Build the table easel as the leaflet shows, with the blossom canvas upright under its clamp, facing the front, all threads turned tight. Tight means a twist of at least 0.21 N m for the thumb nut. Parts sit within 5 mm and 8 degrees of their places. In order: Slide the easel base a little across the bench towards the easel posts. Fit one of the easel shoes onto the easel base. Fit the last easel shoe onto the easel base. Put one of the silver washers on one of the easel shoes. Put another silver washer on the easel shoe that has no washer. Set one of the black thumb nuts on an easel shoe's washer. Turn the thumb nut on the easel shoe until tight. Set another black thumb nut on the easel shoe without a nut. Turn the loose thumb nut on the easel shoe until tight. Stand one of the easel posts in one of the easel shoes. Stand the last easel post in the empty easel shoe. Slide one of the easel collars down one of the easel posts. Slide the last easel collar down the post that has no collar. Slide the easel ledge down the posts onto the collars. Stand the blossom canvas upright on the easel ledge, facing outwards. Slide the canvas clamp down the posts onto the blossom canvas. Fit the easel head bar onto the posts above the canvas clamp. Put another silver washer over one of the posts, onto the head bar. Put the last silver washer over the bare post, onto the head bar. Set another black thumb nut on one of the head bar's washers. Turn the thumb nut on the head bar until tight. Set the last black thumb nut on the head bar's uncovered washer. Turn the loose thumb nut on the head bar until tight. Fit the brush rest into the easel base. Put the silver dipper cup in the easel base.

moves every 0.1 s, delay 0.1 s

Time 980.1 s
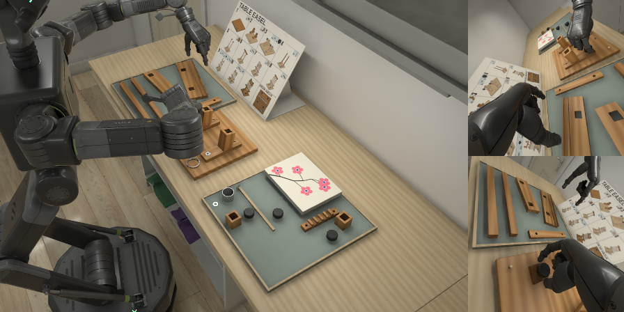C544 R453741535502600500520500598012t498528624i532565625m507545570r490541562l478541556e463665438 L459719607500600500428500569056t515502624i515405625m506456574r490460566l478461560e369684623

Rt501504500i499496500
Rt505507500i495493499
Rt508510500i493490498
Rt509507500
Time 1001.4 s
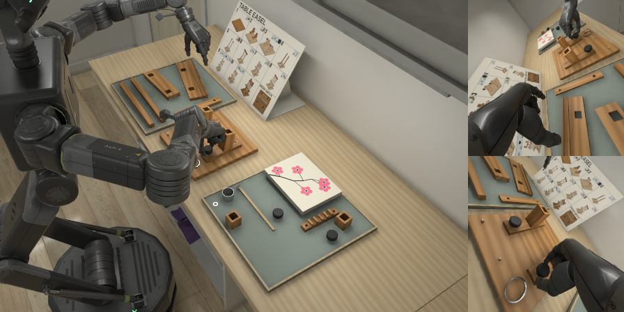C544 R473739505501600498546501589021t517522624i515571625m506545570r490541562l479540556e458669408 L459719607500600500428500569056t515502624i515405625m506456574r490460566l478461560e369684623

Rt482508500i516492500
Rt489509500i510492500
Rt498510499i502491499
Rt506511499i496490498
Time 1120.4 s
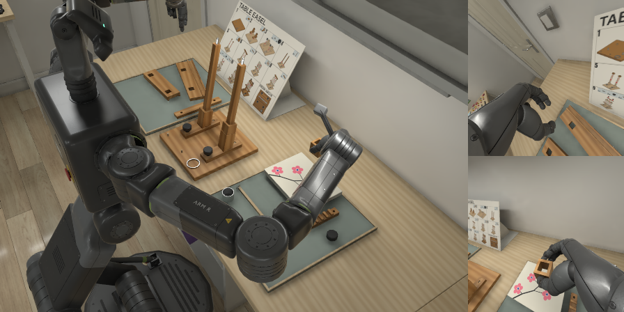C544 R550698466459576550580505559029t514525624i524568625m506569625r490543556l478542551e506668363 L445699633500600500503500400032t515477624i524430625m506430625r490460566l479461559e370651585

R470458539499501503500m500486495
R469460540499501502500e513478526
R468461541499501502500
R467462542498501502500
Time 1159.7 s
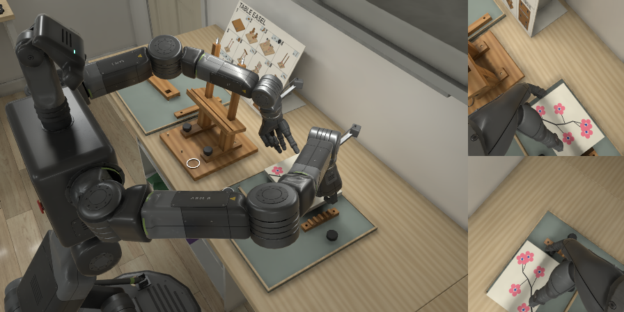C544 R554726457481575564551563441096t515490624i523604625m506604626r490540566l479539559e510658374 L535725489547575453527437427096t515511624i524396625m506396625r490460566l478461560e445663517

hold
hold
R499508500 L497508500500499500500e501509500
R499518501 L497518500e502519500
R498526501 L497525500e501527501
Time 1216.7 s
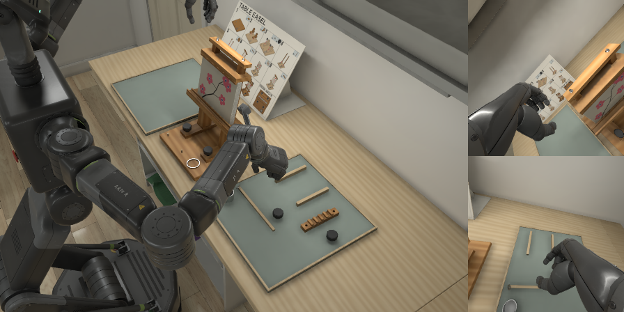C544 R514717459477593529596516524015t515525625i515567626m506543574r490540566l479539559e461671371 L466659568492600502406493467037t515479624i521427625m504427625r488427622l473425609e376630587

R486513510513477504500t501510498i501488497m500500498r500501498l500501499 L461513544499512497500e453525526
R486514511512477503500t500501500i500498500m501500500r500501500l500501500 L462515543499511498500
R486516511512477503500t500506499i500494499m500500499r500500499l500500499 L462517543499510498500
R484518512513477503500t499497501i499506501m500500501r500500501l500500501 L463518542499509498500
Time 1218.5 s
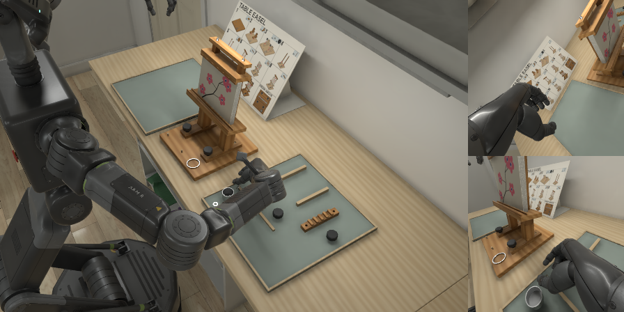C544 R497738472441574532547500588011t515528624i515565625m506543574r490541566l478539560e466685379 L430674611500600500400500497037t515479624i521427625m504427625r488427622l473425609e335654602

hold
hold
R500508500
R501517501e502504505
R500522501500501500500
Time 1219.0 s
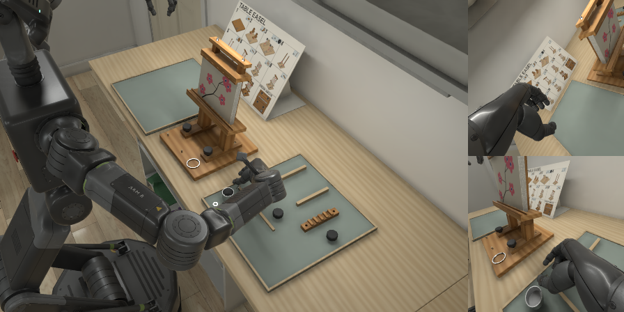C544 R498739472441574532547500588011t515528624i515565625m506543574r490541566l478539560e466685379 L431674611500600500400500497037t515479624i521427625m504427625r488427622l473425609e335654602

R500519501
R499516500
R499512500
R500508499
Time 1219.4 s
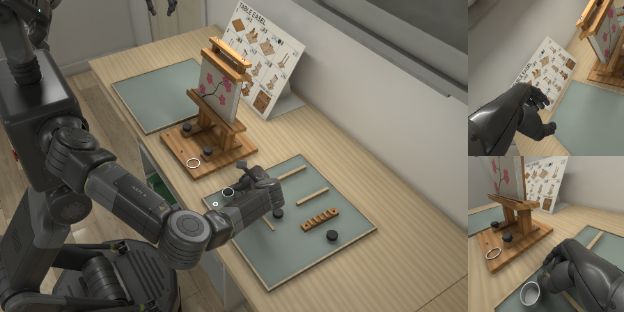C544 R498747473441574532548500588011t515528624i515565625m506543574r490541566l478539560e467687381 L431674611500600500400500497037t515479624i521427625m504427625r488427622l473425609e335654602

R499506500
R500504500
R499503500
Rt499501500
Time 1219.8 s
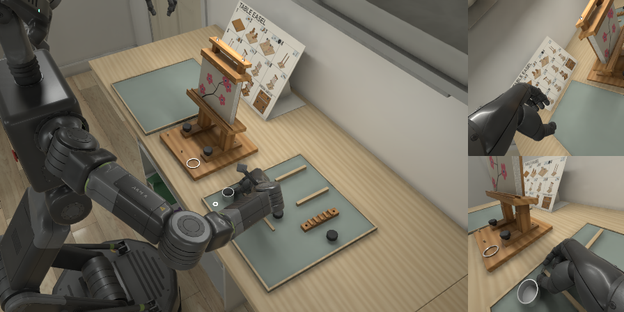C544 R498749472441574532548500588012t516528624i515565625m506543574r490541566l478539560e467688381 L430674611500600500400500497037t515479624i521427625m504427625r488427622l473425609e335654602

hold
Rt498501500
Rt499506500i500496500
hold
Ri500495500
Rt498508499i500495500
Ri500495500
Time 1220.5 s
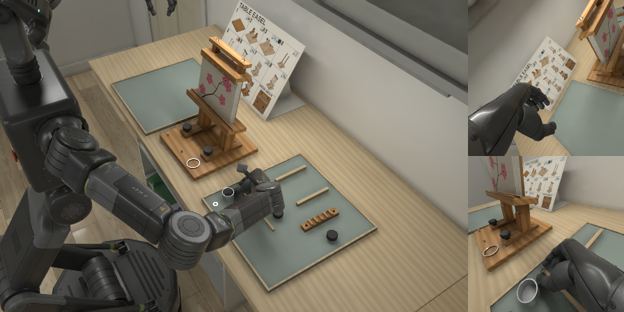C544 R498749472441574532548500588009t517529625i516562625m506543574r490541566l478539560e467688382 L430674611500600500400500497037t515479624i521427625m504427625r488427622l473425609e335654602

Rt498507499i500494500
Rt499504499i501497499
Rt499508497i501494497m500500498r500500498l500500498
Rt499509497i501493497m500500497r500500497l501500497
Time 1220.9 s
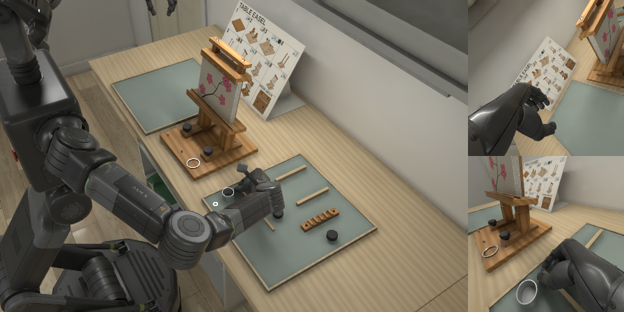C544 R498749473441574533548500588004t516532625i516559626m506543574r490541566l478539560e467688382 L430674611500600500400500497037t515479624i521427625m504427625r488427622l473425609e335654602

Ri501492498m500500497
Rt499509498m500500497r500500497l501501498
Rm500500497r500500497l500500498
hold
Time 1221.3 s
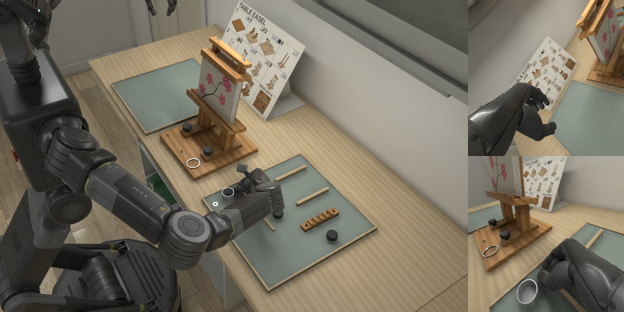C544 R498749473441574532548500588003t517533625i516558626m506544570r490541563l479540557e467689382 L430674611500600500400500497037t515479624i521427625m504427625r488427622l473425609e335654602

R498502500m500500497r500500497l500500498
R498498500
R499493500m500500497l500501498
R504490499r499501498
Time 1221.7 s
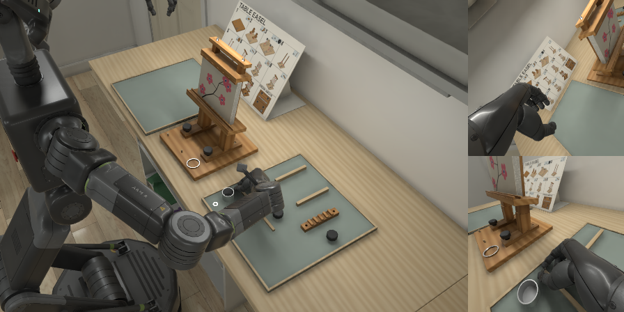C544 R498749473441574532548500588000t516537624i516556625m506544567r491540559l479540554e467688381 L430674611500600500400500497037t515479624i521427625m504427625r488427622l473425609e335654602

R511489498t500503499m500501498l500501499
R519492496t499500500i500499500m500501500r500501500
R526495496m500500502r500501501l500500501
R529498496t500501500r500500502
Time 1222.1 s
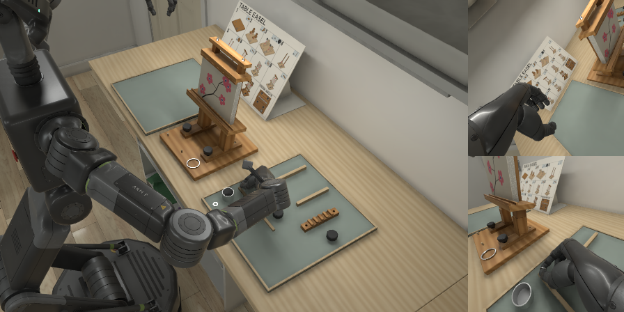C544 R503746472441574532548500588000t515540623i517553624m506545565r490541558l478541553e468688382 L430674611500600500400500497037t515479624i521427625m504427625r488427622l473425609e335654602

R528499497l501499502
R521502497m500500501
R514504498r500500501
R506507499
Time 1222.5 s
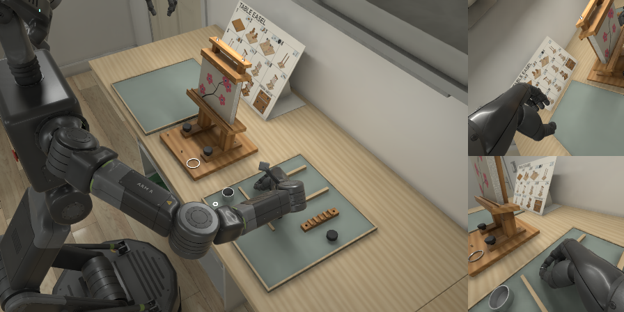C544 R513746470441574532548500588000t515540623i517553625m506544567r490541560l479540555e471690389 L431674611500600500400500497037t515479624i521427625m504427625r488427622l473425609e335654602

R502507499e503501505
R499505499
hold
hold
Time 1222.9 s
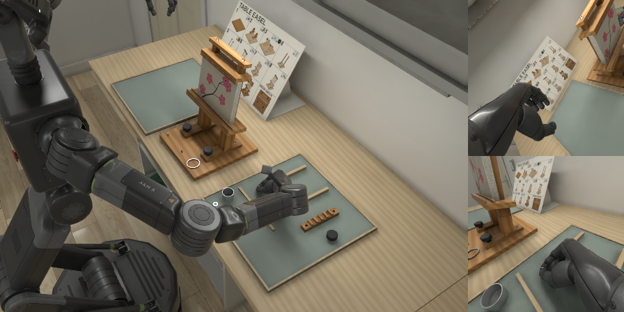C544 R514749470441574532548500588000t515540623i517553625m506544567r490541560l479540555e472691391 L431674611500600500400500497037t515479624i521427625m504427625r488427622l473425609e335654602

R499499500
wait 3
R500500500t501501500
hold
hold
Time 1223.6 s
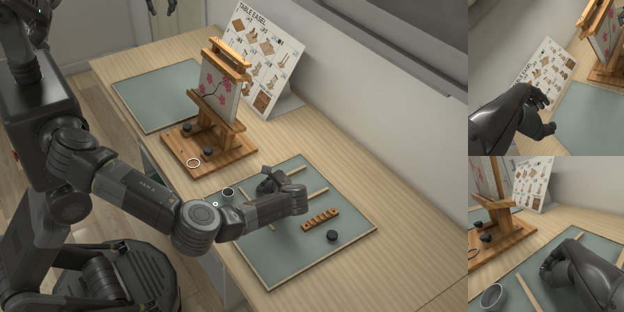C544 R514749470441574532548500588000t516540623i517553625m506544567r490541560l479540555e472691391 L431674611500600500400500497037t515479624i521427625m504427625r488427622l473425609e335654602

hold
R499498500499500500500
hold
R499499500498500501500
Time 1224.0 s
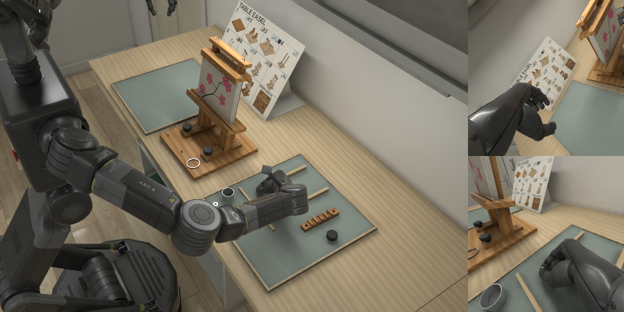C544 R514749471441574532548501588000t516540624i517553625m506544567r490541560l479540555e472691391 L431674611500600500400500497037t515479624i521427625m504427625r488427622l473425609e335654602

R499500499498500501500
R500500500497500501500t500502500
R500499500497500501500
Rt500502499
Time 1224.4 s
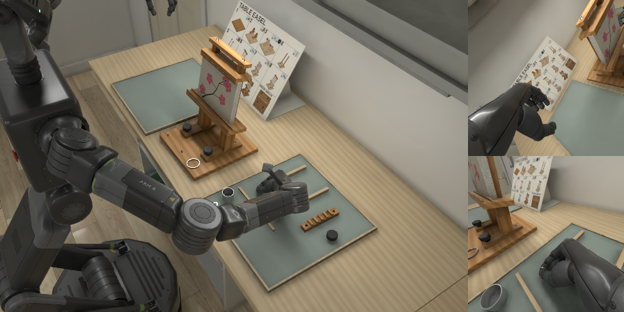C544 R514749471440574529548504588000t516540624i517553625m506544567r490541561l479540555e473690392 L431674611500600500400500497037t515479624i521427625m504427625r488427622l473425609e335654602

R499499499498500501500i500498500
R499499499498500501500
R499499500497500502500
hold
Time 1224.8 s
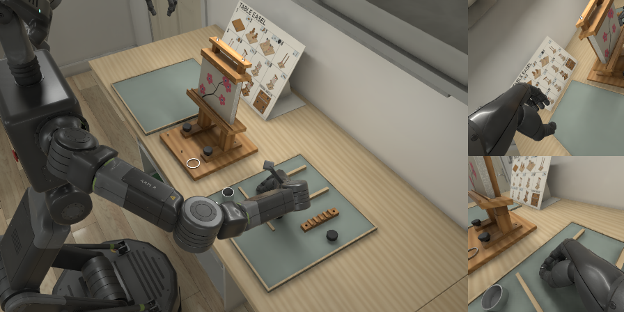C544 R514749470439574527548507587000t516541623i516553625m506544567r490541560l479540555e473690393 L431674611500600500400500497037t515479624i521427625m504427625r488427622l473425609e335654602

R500499500498500501500
R500499500498500501500
R499499500497500501500
R499499500497500501500
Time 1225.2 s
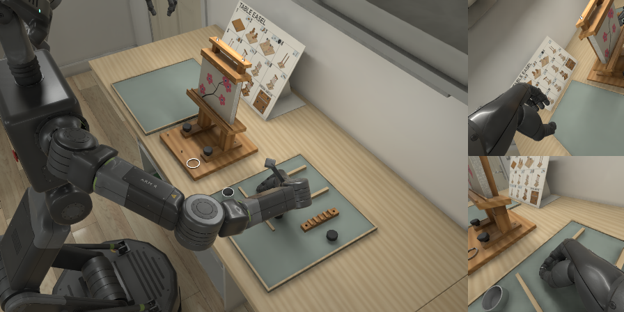C544 R514749471437574525548511587000t516540623i516553625m506544567r490541560l479540555e474690394 L431674611500600500400500497037t515479624i521427625m504427625r488427622l473425609e335654602

R499499500497500501500
R499500500498500501500
R499500500498500501500
R499500499498500502500
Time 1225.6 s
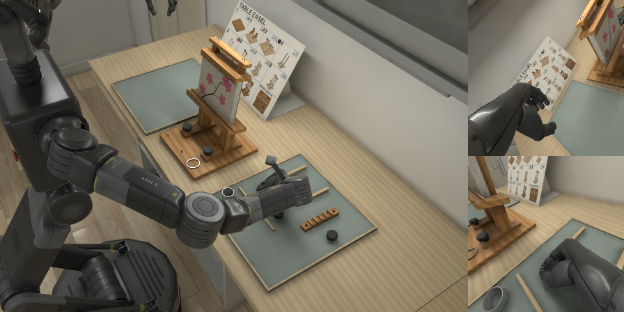C544 R514749471436574523548515587000t516540623i517552625m506544567r490541561l479540555e475689395 L431674611500600500400500497037t515479624i521427625m504427625r488427622l473425609e335654602

R499500499498500502500
R499500499498499501500t500503500i500498499
R499500500497499501500i501497499
R499500500497500501500t501504499i501496498m500500499r500500499l500500499
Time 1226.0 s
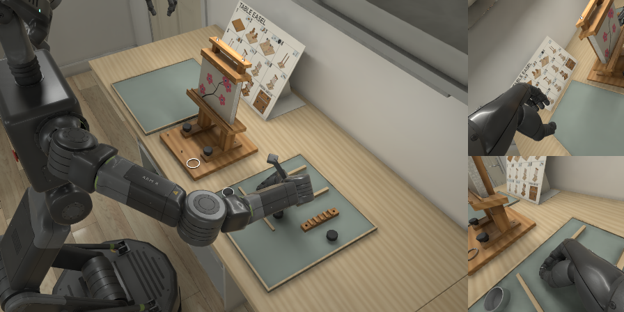C544 R514749471435573520547518586000t516541624i516553625m506544568r490541561l479540555e475689396 L431674611500600500400500497037t515479624i521427625m504427625r488427622l473425609e335654602

R499500499497500501500t501505498i501495498r500501498
R499500499498500501500i500496499m500500498l500501498
R499500499498500501500t500502500i500498500m500500499l500501499
R499500499498500501500m500500501r500500501l500500501
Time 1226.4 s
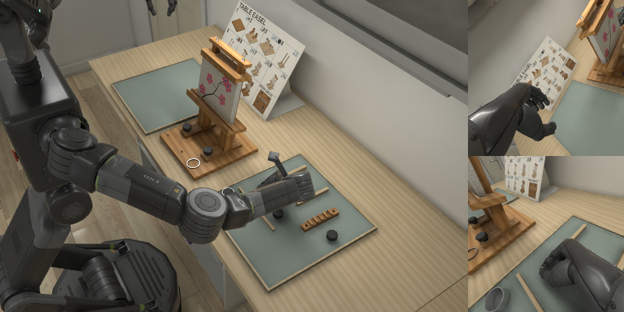C544 R514749471434573518547521586000t516541623i517552625m506544566r490542559l479541553e476688397 L431674611500600500400500497037t515479624i521427625m504427625r488427622l473425609e335654602

R499500499497500501500t500503499r500499501
R499500500497500501500t501505499i501496499
R499501500498500501500t501505498
R499501499499500501500t501506498i501495498m500500499r500500499l500500499
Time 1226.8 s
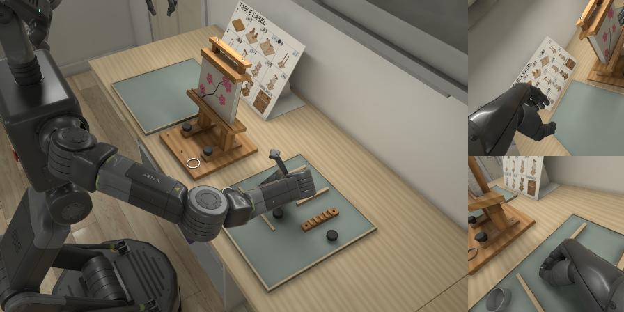C544 R514749471433572516547525585000t516541624i517552625m506544567r490541560l478540554e476688398 L431674611500600500400500497037t515479624i521427625m504427625r488427622l473425609e335654602

Rt501507498i501494498
R498500499i500494498m500500498r500501498l500501498
hold
hold
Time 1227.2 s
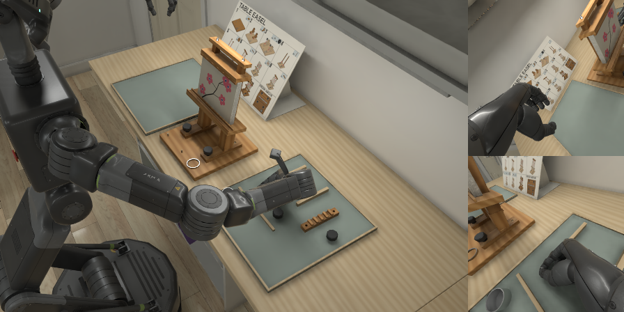C544 R514749471432572515546526585000t516541624i517552625m506544566r490542558l478541553e477688399 L431674611500600500400500497037t515479624i521427625m504427625r488427622l473425609e335654602

R500499499
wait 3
Rt501504499i501497499
R498500499t500501500i500499500
Rt500499500i500501500
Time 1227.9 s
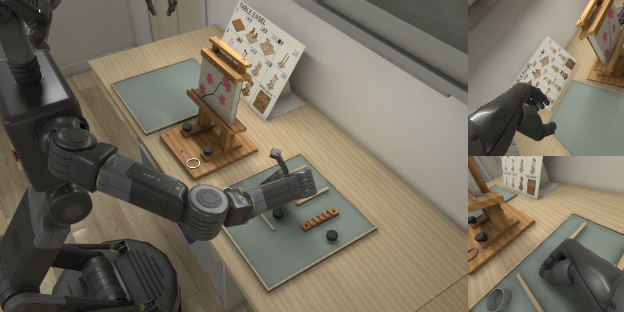C544 R514749471432572515546526585000t516541624i517552625m506544565r490542558l478541552e477688399 L431674611500600500400500497037t515479624i521427625m504427625r488427622l473425609e335654602

Rt500499500i499502500
Rt500498500i499503500
Rt500498500i499504500
Rt500493499i499510500m500500502r500500502l500500502
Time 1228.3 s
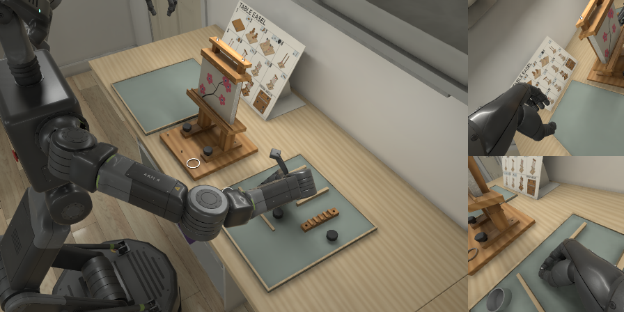C544 R514749471432572515546526585000t516539625i517552625m506544565r490542558l478541552e477688399 L431674611500600500400500497037t515479624i521427625m504427625r488427622l473425609e335654602

Rt500488500i498518500m500501504r500498503l500500503
Rt500486500i498524500m500500504r500497504l501498505
Ri498525500m500501504r500498504l500499503
Ri498523501m500500502r500500502
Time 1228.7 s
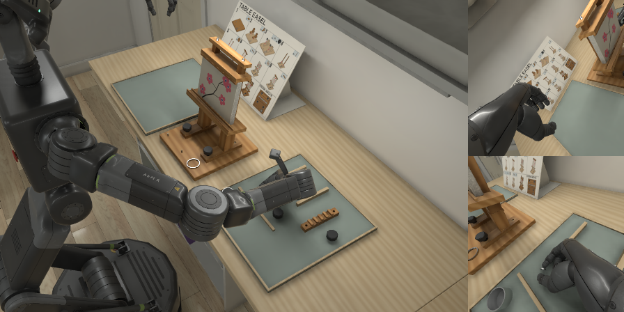C544 R514749470432572515546526585010t515528625i516561623m507545569r490540561l478541556e476688399 L430674611500600500400500498037t515479624i521427625m504427625r488427622l473425609e335654602

Ri498520502m500500502r500500502l500500502
Ri498518502m500499503r500501503l501499502
Ri498518502m500499503l501499502
R500501502i497519503
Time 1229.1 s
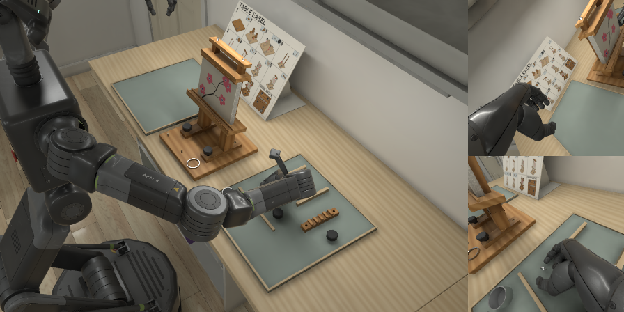C544 R514748470432572515546525585019t515523624i516569622m507544572r490540564l478540559e476688398 L430674611500600500400500498037t515479624i521427625m504427625r488427622l473425609e335654602

hold
hold
R500502502i497518502
hold
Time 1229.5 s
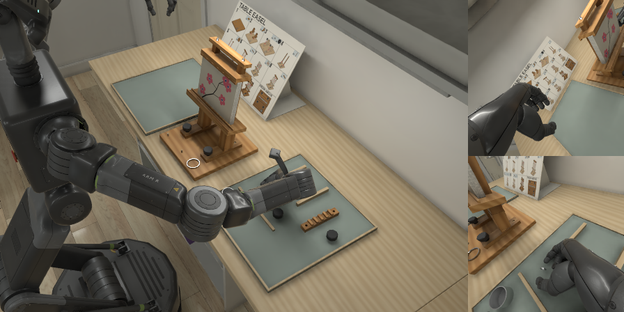C544 R514748470432572516546525585020t515523624i516571624m507544574r490540566l479539559e476688398 L430674611500600500400500498037t515479624i521427625m504427625r488427622l473425609e335654602

R500502502i497519501
Ri497519501
R500502502
hold
Ri497518500
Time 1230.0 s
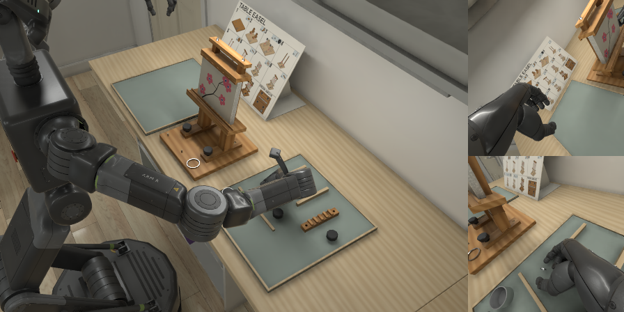C544 R514747470432572516546525585020t515523624i515571626m507544574r490540566l479539559e476687398 L430674611500600500400500497037t515479624i521427625m504427625r488427622l473425609e335654602

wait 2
R500500502
R500499502501500499500
R500499502502500499500i497516499
R500500501503500498500i498511499 L500499500
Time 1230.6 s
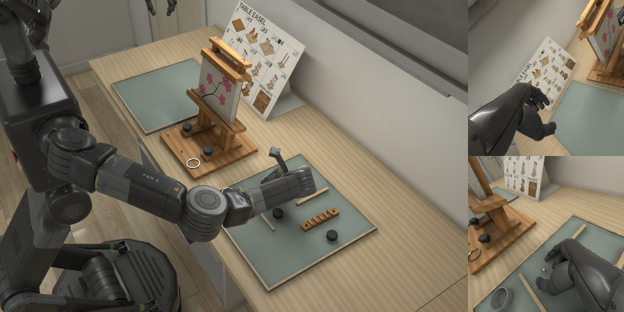C544 R514747471433572516546524585024t515523624i514578626m507544574r490540566l479539559e476687398 L430674611500600500400500497037t515479624i521427625m504427625r488427622l473425609e335654602

R500501501503500498500i498508499
R500501501504500498500i499505500
R500501502504500498500i499502500
R500501502504501498500i499501500
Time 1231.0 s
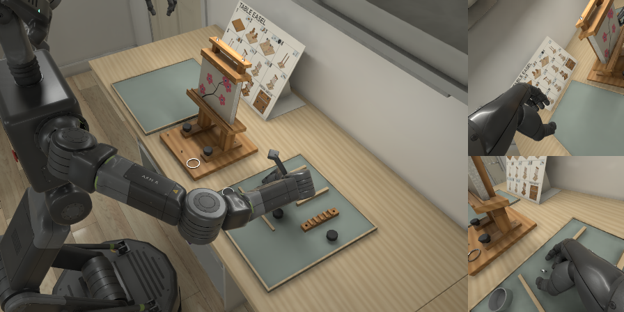C544 R514747471434573519547519586025t515523624i514581626m507544574r490540566l479539559e476688397 L430674611500600500400500497037t515479624i521427625m504427625r488427622l473425609e335654602

R500501501504500498500i500499500
R500500501504500498500i500498501
R500500501504500498500i500497501
R499500501504500497500i500497500
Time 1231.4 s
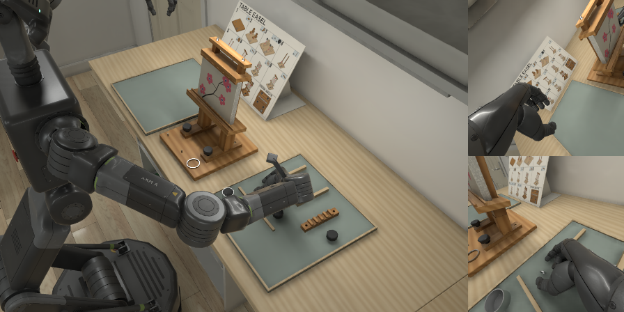C544 R514748472436573523547514587023t515523624i514577626m507544574r490540566l479539559e475689395 L431674611500600500400500497037t515479624i521427625m504427625r488427622l473425609e335654602

R499500500504500498500i501496500
R499500500504500498500i501496499
R500499501504501498500
R499499501504500498500i500498499
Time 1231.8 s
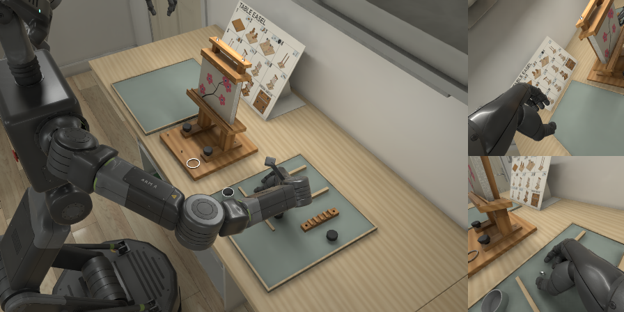C544 R515748472438574527548508588021t515523624i515573626m507544574r490540566l479539559e474690394 L431674611500600500400500497037t515479624i521427625m504427625r488427622l473425609e335654602

R499499501504500498500i500499500
R500500501503500498500
R501500503502500498500
R502500506
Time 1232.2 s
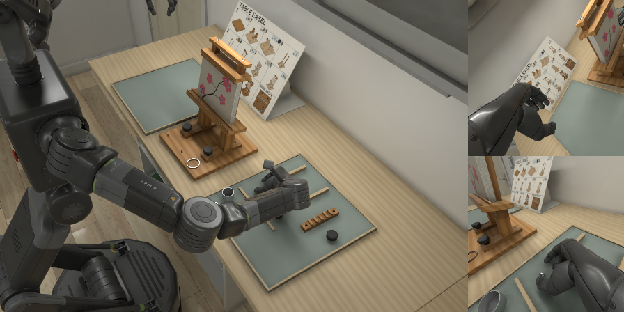C544 R515748473440574530548503588020t515523624i515572625m507544574r490540566l479539559e473691393 L431674611500600500400500497037t515479624i521427625m504427625r488427622l473425609e335654602

R502500508501500500500
R503498508
R501493505
R500486502
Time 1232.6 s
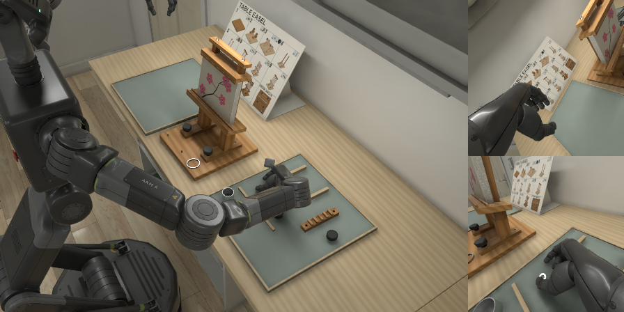C544 R516748476440574531548502588020t515523624i515572625m507544574r490540566l479539559e474692396 L431674611500600500400500497037t515479624i521427625m504427625r488427622l473425609e335654602

R499482499
R500482499
R499488499
hold
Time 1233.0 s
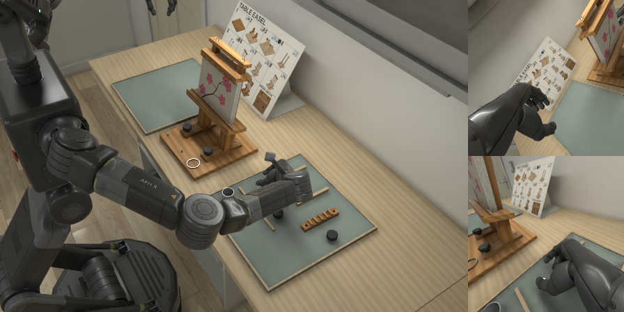C544 R516743476441574531548502588020t515523624i515572625m507544574r490540566l479539559e474690395 L430674611500600500400500497037t515479624i521427625m504427625r488427622l473425609e335654602

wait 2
Rt500499500i500501500
Rt499491501i499510501
Rt499479501i499522501
Rt500472500i500527499
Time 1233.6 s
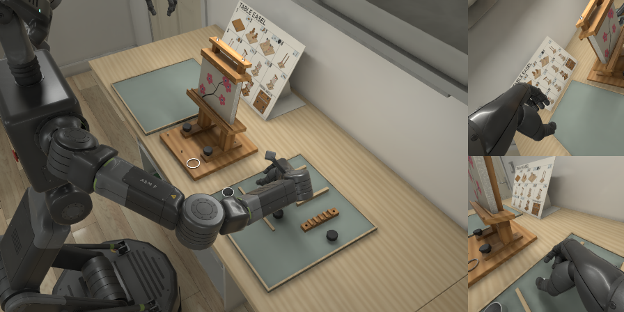C544 R516742476441574531548502588024t515520625i515575626m507544574r490540566l479539559e474690394 L431674611500600500400500497037t515479624i521427625m504427625r488427622l473425609e335654602

Rt500474498i501522497
Ri501512497
hold
hold
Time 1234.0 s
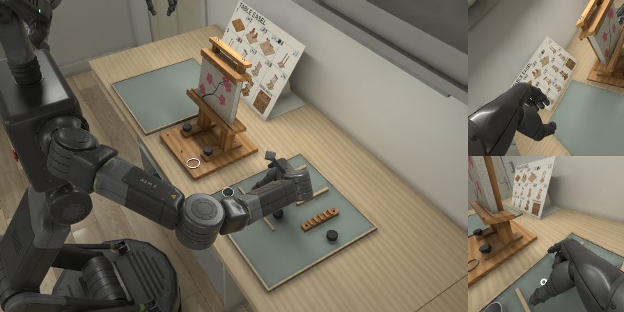C544 R516742476441574531548502588069t515490624i515604624m507544574r490540566l479539559e474690394 L431674611500600500400500497037t515479624i521427625m504427625r488427622l473425609e335654602

hold
R499498499498499496500t500505502i500495501
R498498498497498492500t500511502i500489501
R497497497496498489500t500511501i500489500e498489490
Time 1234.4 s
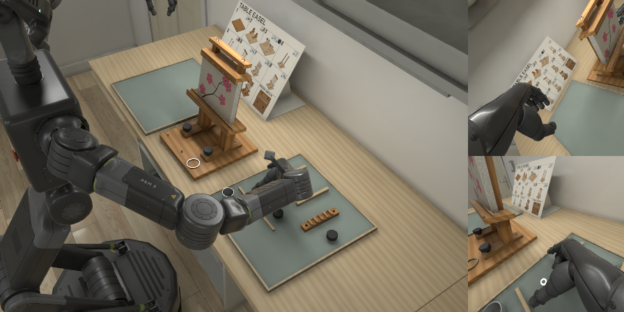C544 R516742476442576529547502588066t515490624i515598626m507544574r490540566l479539559e474690394 L431674611500600500400500497037t515479624i521427625m504427625r488427622l473425609e335654602

R496497497496497488500t500511500
R497496498495497488500i500493490
R497497499495497488500t501504497i501489482
R497497499495498488500t501507492i501490484
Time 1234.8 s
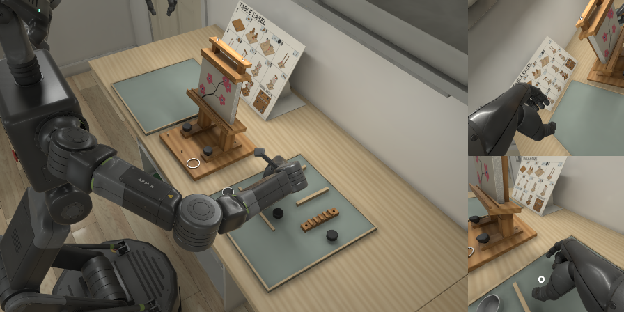C544 R515742475454586523544500590046t515503624i515584620m507544574r490540566l479539559e473686391 L431674611500600500400500497037t515479624i521427625m504427625r488427622l473425609e335654602

R496497498495497488500t501512484i501491492
R496497499495497488500t500510485i501490498
R497498498495497488500t500510490i501495500
R497498499495497488500t501509496i501495500
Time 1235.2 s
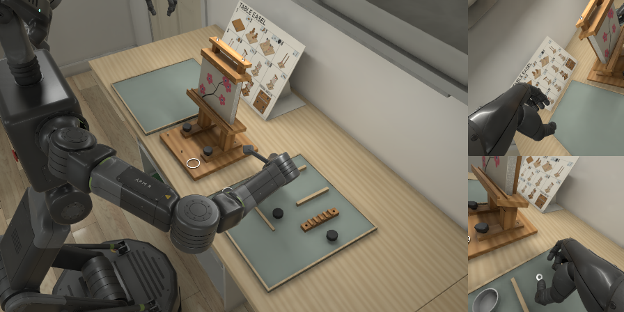C544 R515741474465592516541500591028t516515610i516573608m507544574r490540566l479539559e472683388 L431674611500600500400500497037t515479624i521427625m504427625r488427622l473425609e335654602

R497498499495497488500t500506499
R496499499495497488500t500500499i501495499m500500499r500500499l500500499
R497499499496497488500t500497500i500499500m500500501r499500500l501500500
R497501499496497488500t501503500m500500501l500500501
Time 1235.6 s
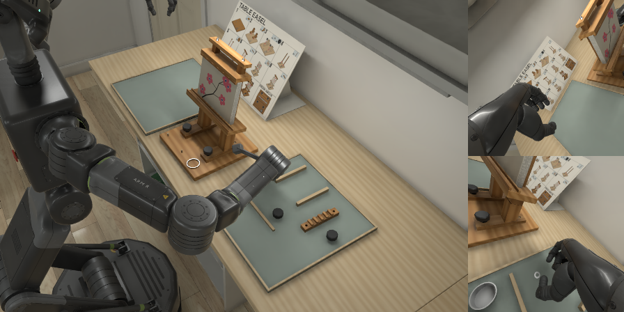C544 R515741474482598508537500593019t516522606i518567608m507544574r490540565l479539559e471681385 L431674611500600500400500497037t515479624i521427625m504427625r488427622l473425609e335654602

R497502499495498488500r500500501l500500501
R497502499495498489500
R497501499496498490500t500501499i500498499m500500499l500500499
R498501499t500501500i500500499
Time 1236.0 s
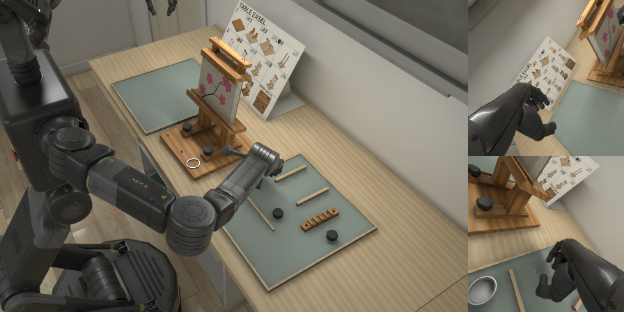C544 R514742473496600501534500594016t517525607i517567608m507544575r490540566l479539560e471679384 L431674611500600500400500497037t515479624i521427625m504427625r488427622l473425609e335654602

R499500500t500501500i500501500
hold
Rm500500501l501500501
hold
R499504499
